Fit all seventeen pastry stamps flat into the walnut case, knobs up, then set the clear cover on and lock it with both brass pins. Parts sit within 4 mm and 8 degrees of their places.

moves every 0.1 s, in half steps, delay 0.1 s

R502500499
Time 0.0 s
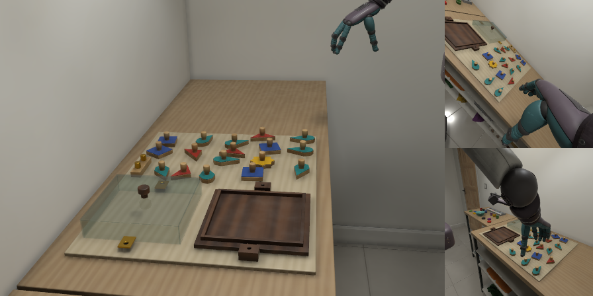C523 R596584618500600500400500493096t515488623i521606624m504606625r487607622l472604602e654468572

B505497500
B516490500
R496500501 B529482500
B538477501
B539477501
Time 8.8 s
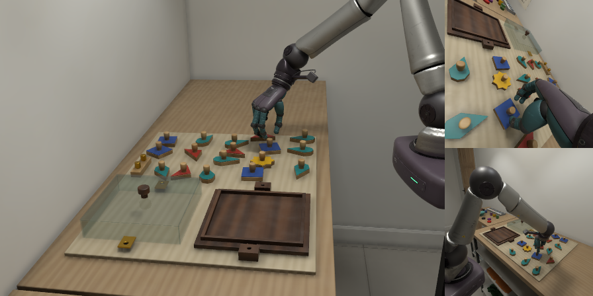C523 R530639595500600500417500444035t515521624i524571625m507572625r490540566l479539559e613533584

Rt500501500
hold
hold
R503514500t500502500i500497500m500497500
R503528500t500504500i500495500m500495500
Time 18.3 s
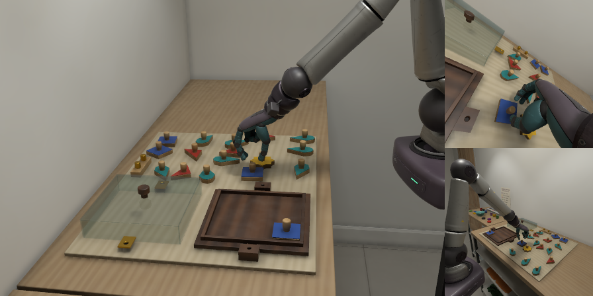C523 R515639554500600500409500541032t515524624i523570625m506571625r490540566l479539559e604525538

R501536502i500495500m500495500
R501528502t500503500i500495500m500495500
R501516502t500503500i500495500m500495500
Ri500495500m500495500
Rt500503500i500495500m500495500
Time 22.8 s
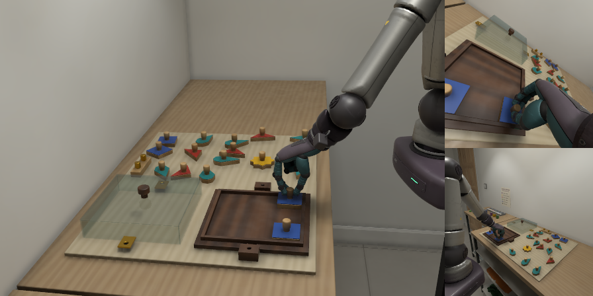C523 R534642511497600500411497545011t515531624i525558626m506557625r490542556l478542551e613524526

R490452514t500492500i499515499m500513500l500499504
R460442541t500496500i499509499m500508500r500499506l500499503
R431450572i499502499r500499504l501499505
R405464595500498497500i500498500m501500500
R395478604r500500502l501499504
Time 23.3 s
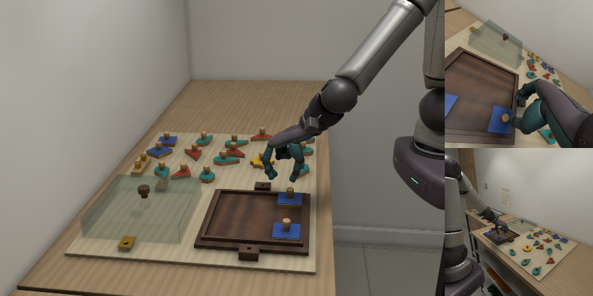C523 R528633517497600500411497545033t515523624i524572625m506570625r490540561l478540555e616522531

R391488609r500500502l500500502
R390494611r500500502l500500502e424520527
R391496609501498502500r500500502
R391498609r500500502
R393498608
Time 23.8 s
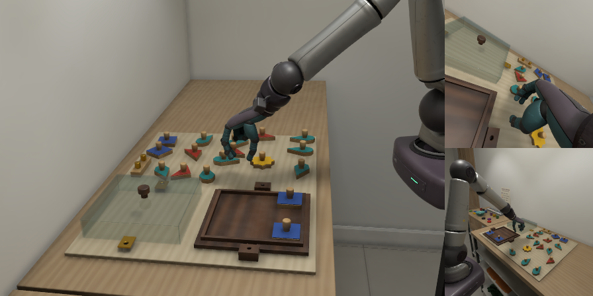C523 R504631541499600500410499544032t515523624i524570625m507570625r490540565l479539559e601526536

R393498608500498500500
R393498608
R391498609
R392498607501498502500
R392498607
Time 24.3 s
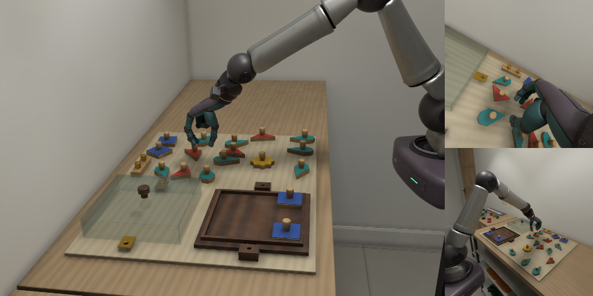C523 R479631566500600500410500543032t515523624i524570625m507570625r490540566l479539560e583536551

R392500607501498502500
R393504605
R402514597500498500500
R416524585
R440534560
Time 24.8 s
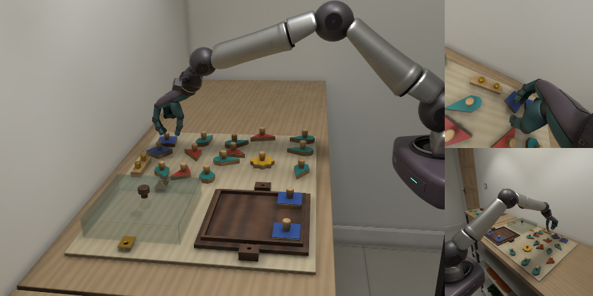C523 R457631587500600500409500542032t515523624i524570625m507570625r490540566l479539560e566557566

R465536537
R484524516
hold
hold
hold
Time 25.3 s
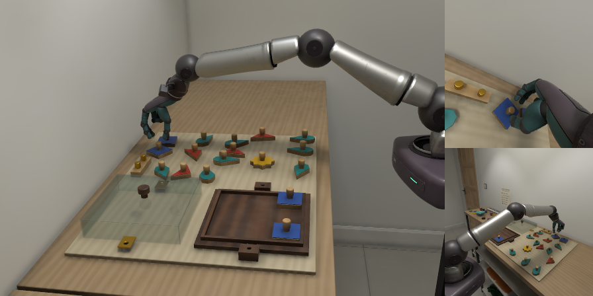C523 R446639598500600500409500541032t515523624i524570625m507570625r490540566l479539560e558572571

hold
hold
R503498498
R502498496
hold
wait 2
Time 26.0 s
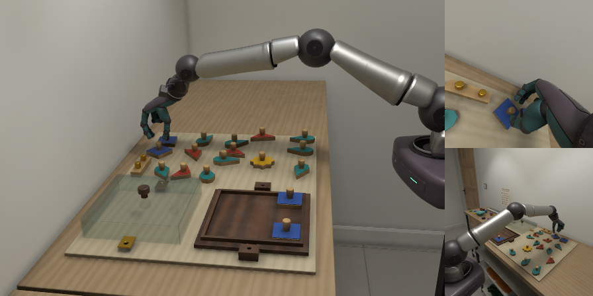C523 R446638598500600500409500541032t515523624i524570625m507570625r490540566l479539560e558572570

R503514500t500504500i500495500m500495500
R503528500
R503534500t500504500i500495500m500495500
R502528499t500504500i500495500m500495500
Ri500495500m500495500
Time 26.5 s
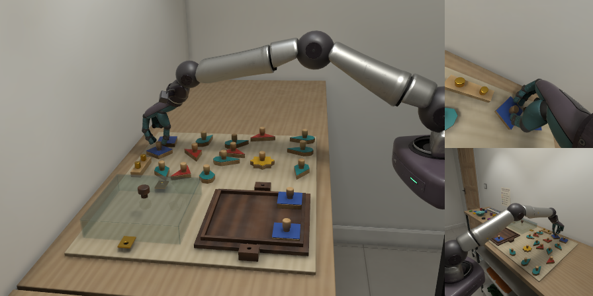C523 R446643598500600500409500541022t515527624i524565625m507565625r490540566l479539560e558573570

R503506498t500503500i500495500m500495500
Rt500503500i500495500m500495500
Rt500504500i500495500m500495500
Rt500504500i500495500m500497500
Rt500499500i500494500m500500499
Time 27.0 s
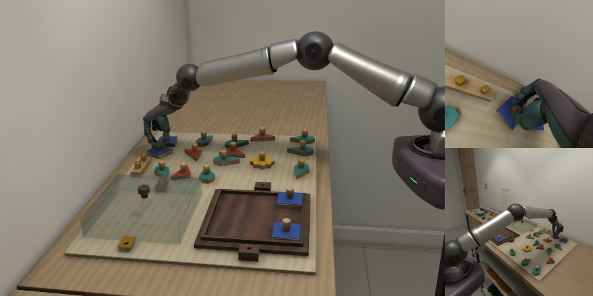C523 R446645598500600500409500541012t515531625i524557626m507558626r490540566l479539560e558573570

Rt500501500i500497500m500498499
R503500500t500506498i499498498m499496498l500500499
Rt501511497i499498498m499494498r500500497l500500497
Rl501500497
R504500502i499497499r500500497
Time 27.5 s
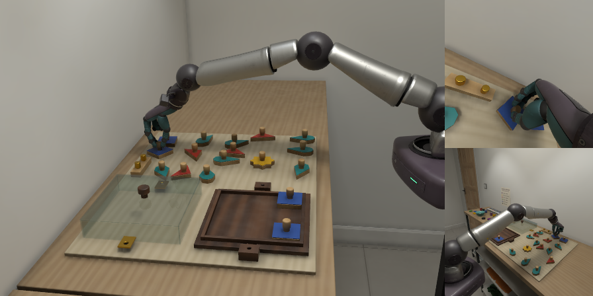C523 R446645598500600500409500541010t515531624i524555625m506558625r490540565l479539559e558573570

Rt500509498r500500497l501501498
Rl500500498
Rr500500497l500500498
Rr500500497l500500498
hold
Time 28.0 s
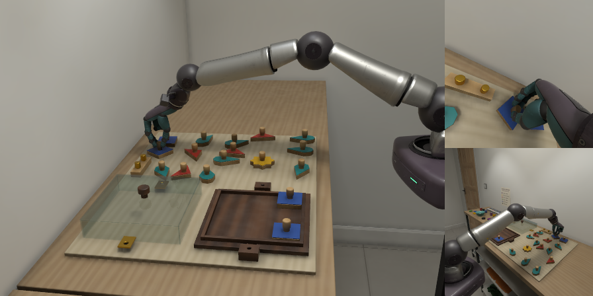C523 R446645598500600500409500541009t516532624i524555625m506558625r490540560l479540555e558573571

R503486498i499496499r500501498l500501498
R504462495t500510497m500494498l500501498
R512434472500496500500t500511497r499501498
R528416436500490500500i499495498r499501499l500501499e534426483
R545422397500484500500l500501499e547404474
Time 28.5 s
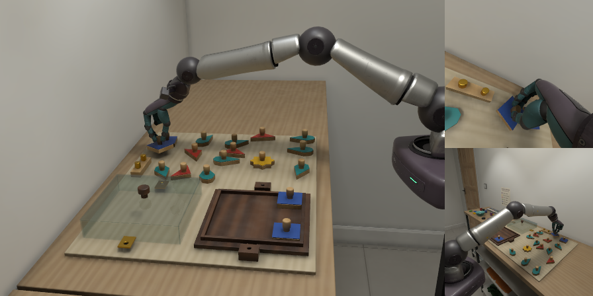C523 R447638595500600500408500540009t515532624i524555625m506558626r490541557l479541552e559570570

R556442372500480500500r500502499e554402462
R561466358500478500500e551414454
R563484354500478500500t500509498i499497499e548428451
R563494354500478500500t500510497
R563498354500478500500t500509497
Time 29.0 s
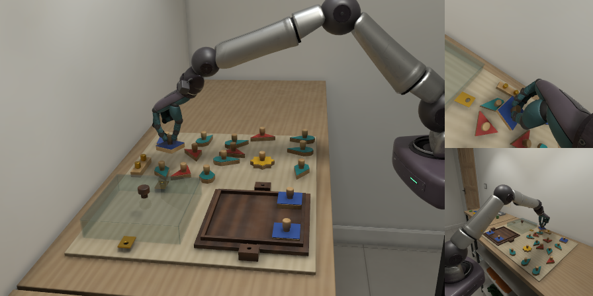C523 R459628566500600500403500525009t515532624i524555625m506558626r490543556l478542551e570549561

R563498354500478500500
R565498353499478498500
R565498353499478498500
R564500356499478498500
R564498356500478500500
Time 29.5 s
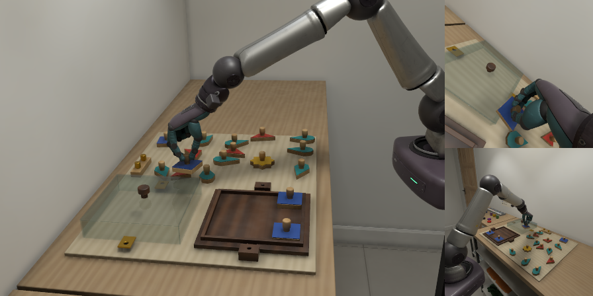C523 R473628532500600501400500508009t515532624i524555625m506558626r490543556l478542551e579539549

R564498356500478500500
R563500354500478500500e520486456
R563504354500476500500e514492458
R560514364497478500500
R555526377497480500500
